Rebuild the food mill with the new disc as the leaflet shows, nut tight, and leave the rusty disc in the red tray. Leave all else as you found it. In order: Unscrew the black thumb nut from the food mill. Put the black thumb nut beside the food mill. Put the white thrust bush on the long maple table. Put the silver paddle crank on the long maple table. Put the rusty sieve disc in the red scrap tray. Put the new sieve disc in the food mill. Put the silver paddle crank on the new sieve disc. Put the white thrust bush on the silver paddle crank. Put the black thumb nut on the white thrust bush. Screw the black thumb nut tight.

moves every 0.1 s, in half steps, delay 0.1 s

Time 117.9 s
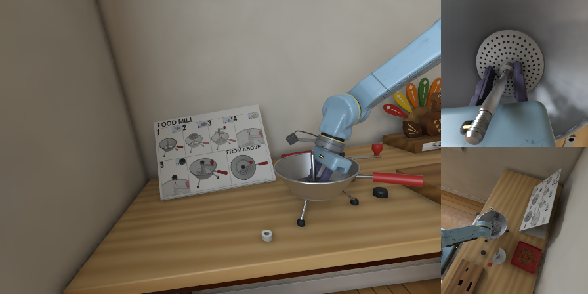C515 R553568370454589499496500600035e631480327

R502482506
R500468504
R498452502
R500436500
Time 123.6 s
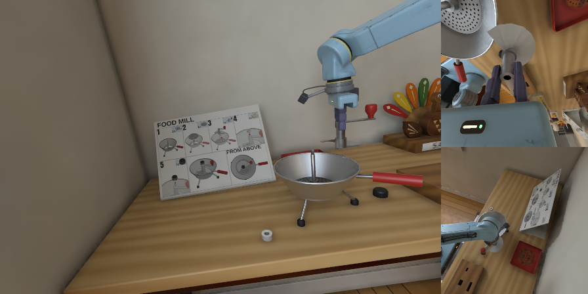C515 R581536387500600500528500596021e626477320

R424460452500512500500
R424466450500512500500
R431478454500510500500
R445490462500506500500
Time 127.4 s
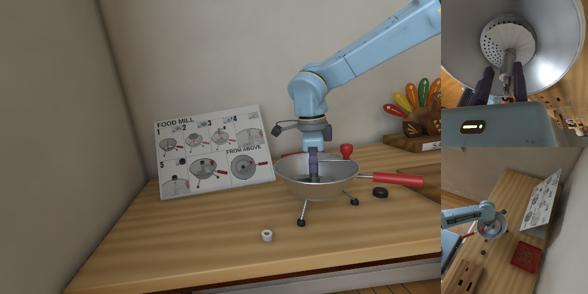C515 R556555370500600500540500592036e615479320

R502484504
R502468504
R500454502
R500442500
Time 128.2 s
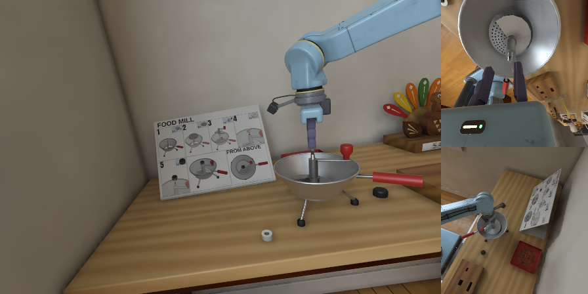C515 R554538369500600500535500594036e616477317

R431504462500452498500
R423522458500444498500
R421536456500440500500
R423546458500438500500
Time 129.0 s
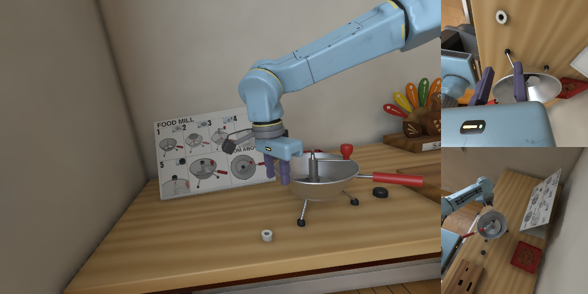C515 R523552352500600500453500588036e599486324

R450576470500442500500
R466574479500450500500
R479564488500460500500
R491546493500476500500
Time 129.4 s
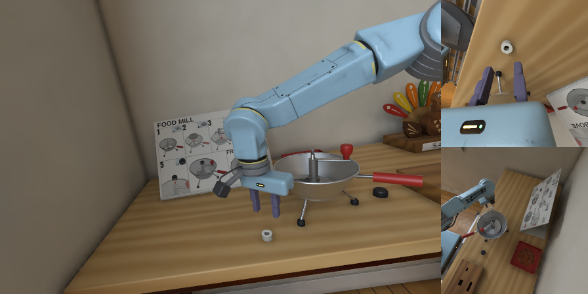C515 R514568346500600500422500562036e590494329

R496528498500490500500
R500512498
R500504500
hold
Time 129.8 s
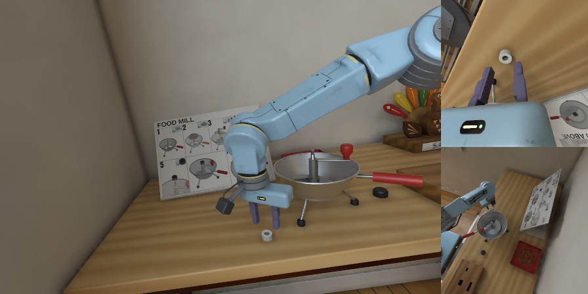C515 R513574346500600500417500556036e588497331

hold
hold
R502510500
R502522498e501510514
R500532498e499514516
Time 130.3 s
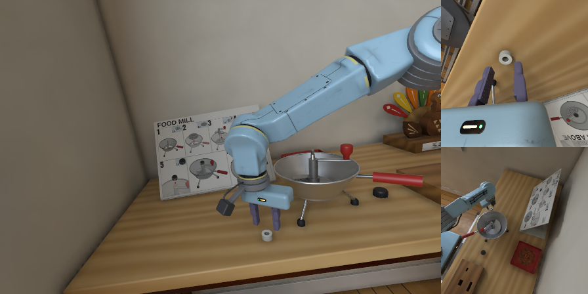C515 R513575346500600500417500556036e588497331

R500532500e497512510
R504524496e500506504
R506514496
R504506498
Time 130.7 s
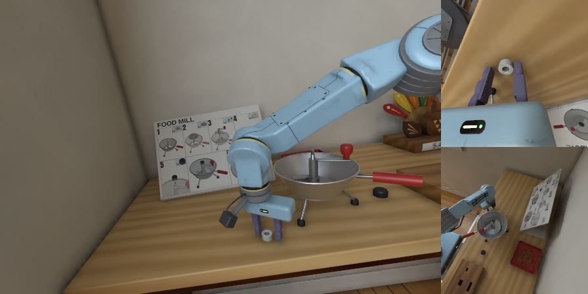C515 R513581345500600500417500556036e588500333

hold
hold
R500500500498500500478
hold
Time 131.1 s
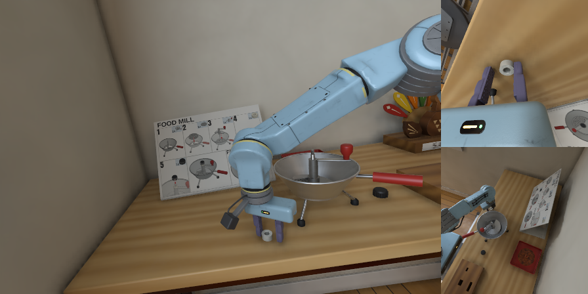C515 R514582345500600500417500556036e588500334

hold
hold
hold
hold
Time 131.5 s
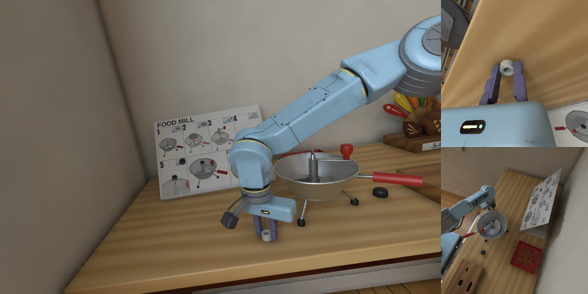C515 R514582345500600499417501556023e588500334

hold
hold
R500488500
R500472500
R502452500
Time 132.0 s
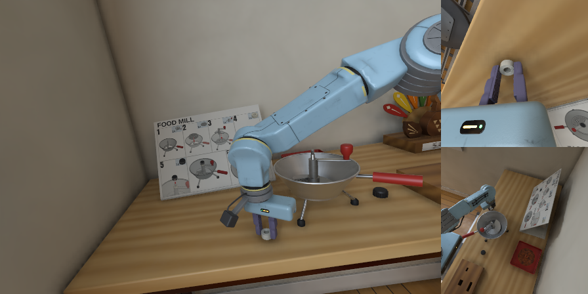C515 R514580345500600499417501556023e588500334

R500434500502498500500
R502418502502488500500
R506410504500476500500
R521410510498456500500e531476490
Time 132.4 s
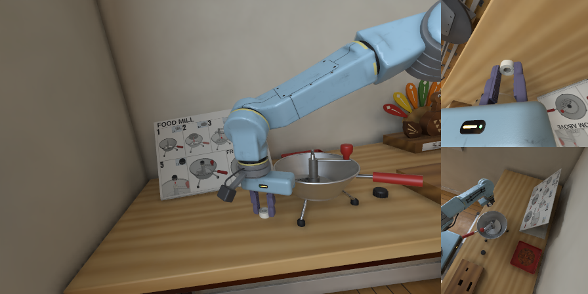C515 R514565345500600500414500550023e591494329

R535410517500438500500e540476497
R550422528500430500500
R562434533500428498500
R571450538500428498500
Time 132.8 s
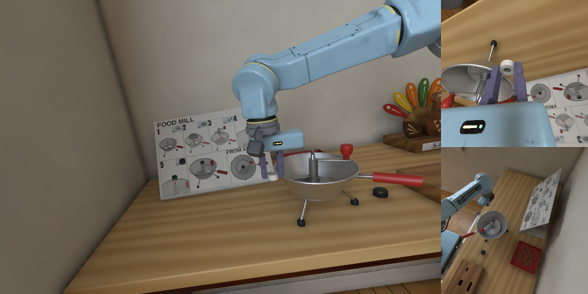C515 R523546350500600500400500506023e599489328

R577460540500428500500
R583472543500428500500e570482505
R581482540502432498500e568488507
R573492538500440498500
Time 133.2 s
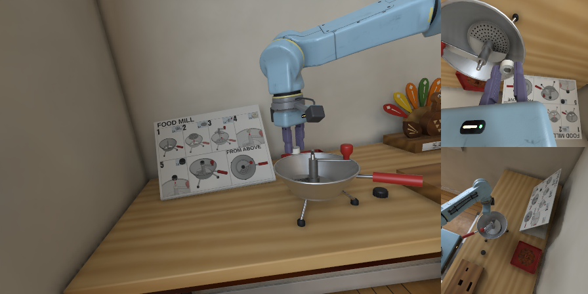C515 R540538359500600500411500454023e613484328

R562498531500452500500
R542504521500470500500
R525508512500486500500
R510508505
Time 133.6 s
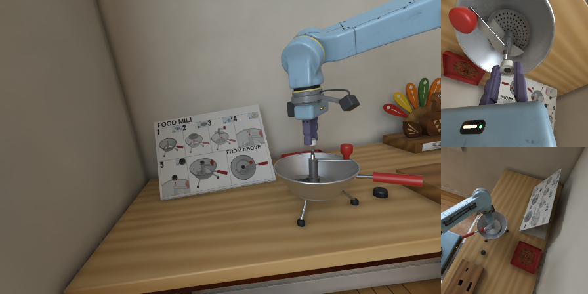C515 R552538365500600500429500429023e624482329

hold
hold
hold
hold
R500510502
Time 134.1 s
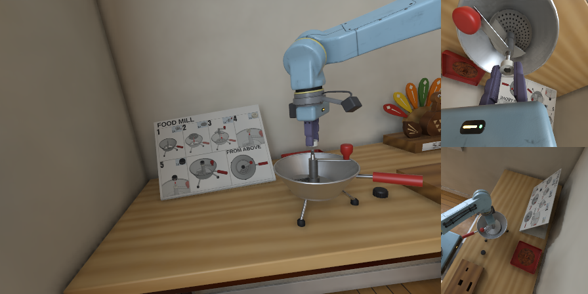C515 R552539365500600500430500429023e625482329

R502520502
R502526502
R500524500
R498524500500498500500
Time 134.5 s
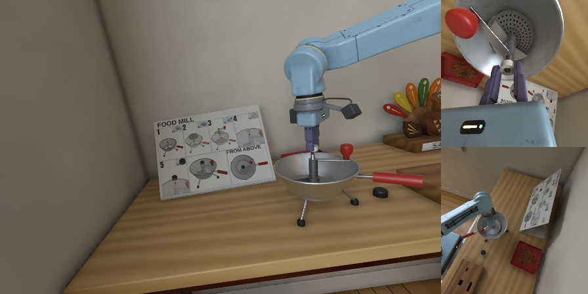C515 R553543365500600500430500429023e625483330

R500522500
R500522500
R500518500
R500510500
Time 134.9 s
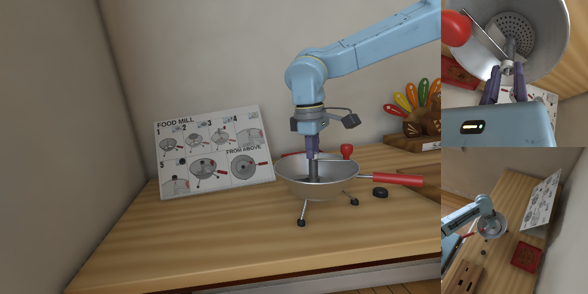C515 R552548365500600500431500428023e625484331

hold
hold
R500504500500500498513
hold
hold
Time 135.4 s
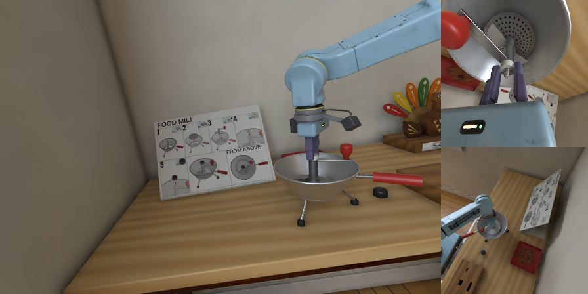C515 R552549365500600500431500428023e625484332

hold
R500494498
R496486496
R496474496500500500508
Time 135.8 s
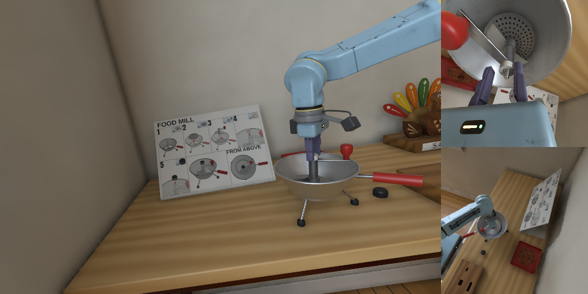C515 R552549365500600500431500428036e625484332

R498462498
R510456501500496500500e509490489
R526456498500490500500e523486484
R552462498500476500500
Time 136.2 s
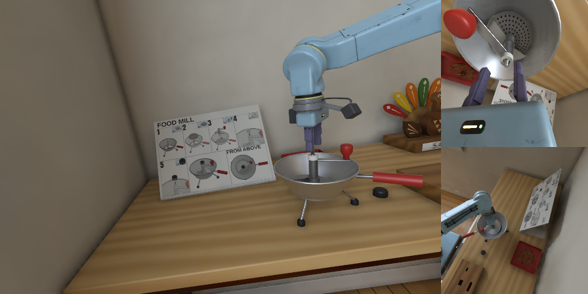C515 R553541365500600500432500427044e625482329

R579470496500458500500
R596482498500446500500
R601496496500442500500e563470441
R601512496500442500500e546468429
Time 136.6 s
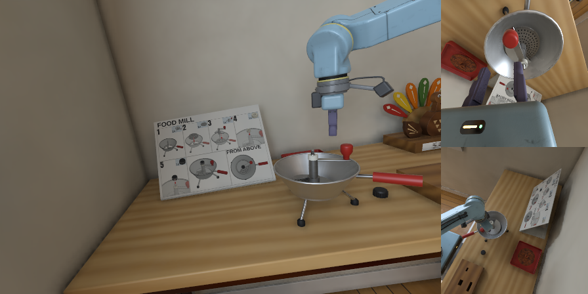C515 R568535364500600500455500411044e637477321

R599530496500440498500e543478439
R589550497500438498500
R578570498500438500500
R560584497500440500500
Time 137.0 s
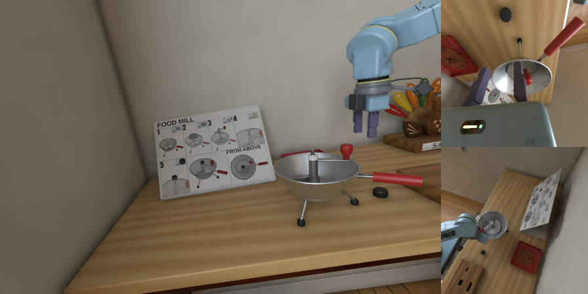C515 R590541363500600500499500400044e648473310

R546596498500440500500
R530594498500444500500
R516586499500452500500e532534553
R506570500502466500500e520530546
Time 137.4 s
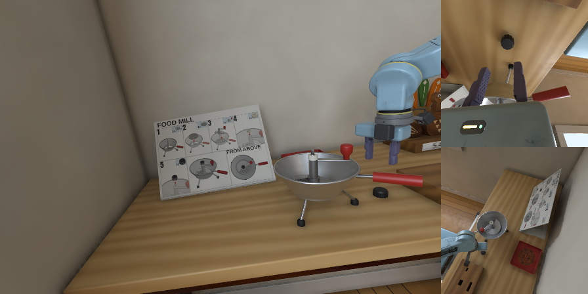C515 R600561363500600499543499410044e659478316

R504550500502482500500e510520531
R500526498500492500500
R500512500
hold
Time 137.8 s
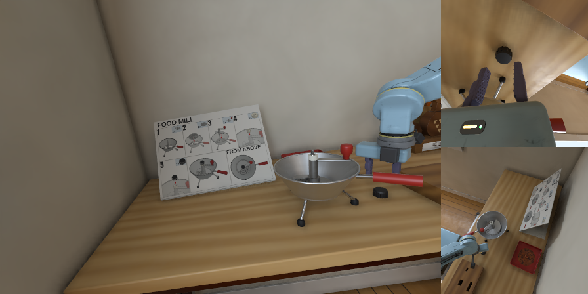C515 R601573363500600500559500419044e661483324

hold
hold
hold
R500512500
R500526502
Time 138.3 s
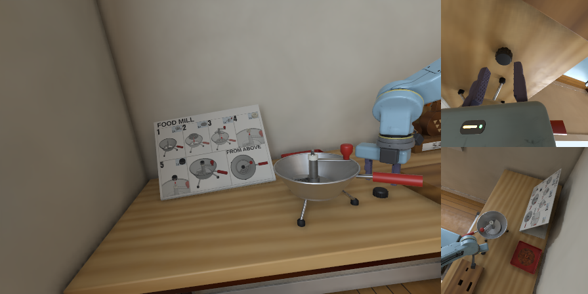C515 R601573363500600500559500419044e661483324

R498534502
R498534500
R498528502
R498518506
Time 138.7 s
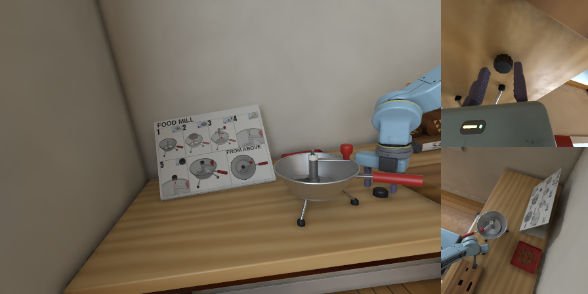C515 R601580363500600499558500419044e661485328

R498508504
R498502502
hold
R500500500500500500476
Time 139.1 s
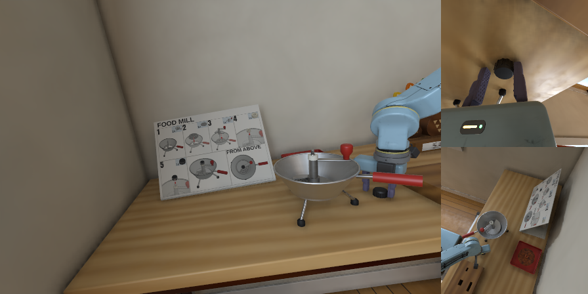C515 R601582364500600500558500419044e660486330

hold
hold
hold
hold
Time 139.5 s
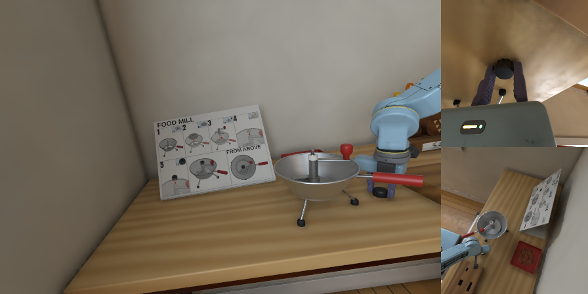C515 R601582364500600500558500419032e660486330

hold
hold
hold
R500486500
R500468500
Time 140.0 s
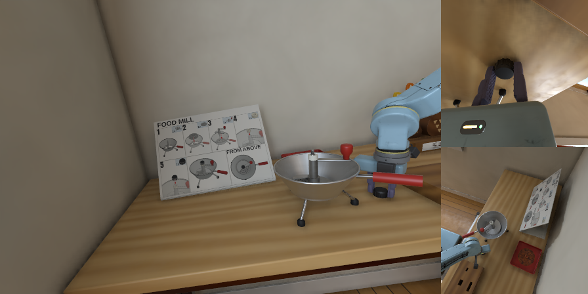C515 R601582364500600500558500419032e660486330

R500444500
R500424500500498500500e505476458
R500408500500484500500e508476454
R496398502500466498500e507478458
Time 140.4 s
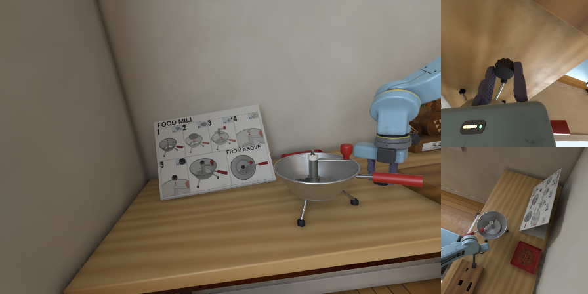C515 R601571364500600500559500419032e661482323

R486394503500448498500e502486472
R476398504500434500500e497494488
R458404505500426500500e485500507
R441416507500426498500e470504528
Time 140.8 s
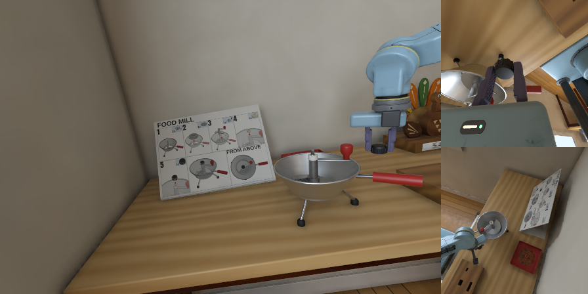C515 R598548364500600500584500446032e661479317

R421436512500426498500
R407458515500426498500
R397484514500426498500
R397504514500428500500
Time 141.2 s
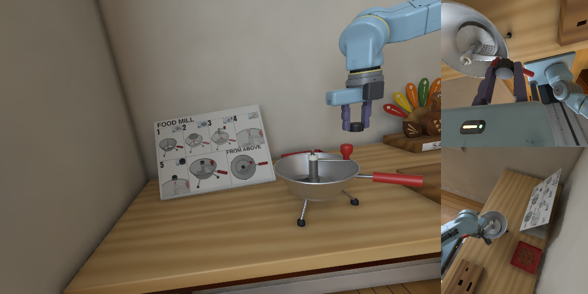C515 R581533366500600500600500500032e652481325

R409520513500438500500
R427528510500450500500e446536550
R449526506500466500500
R472520504500484500500
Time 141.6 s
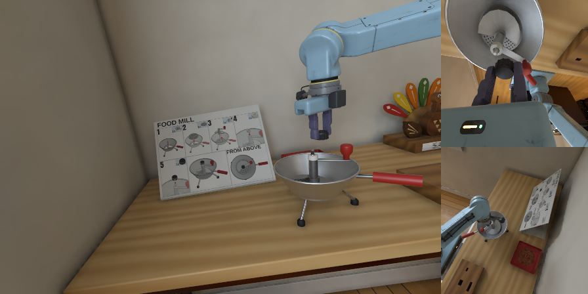C515 R562536369501600500589500546032e636488337

R488510501
hold
R502500500500500502500
hold
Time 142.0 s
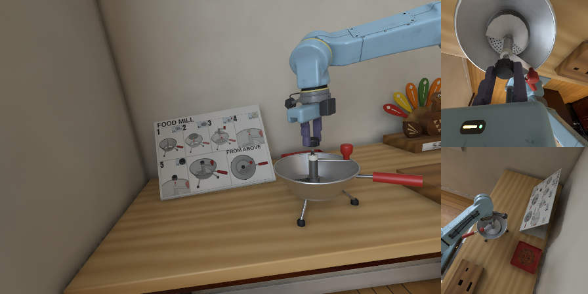C515 R558539370501600500586500552032e633490340

hold
hold
R498510500500498500500
R498518500500494500500
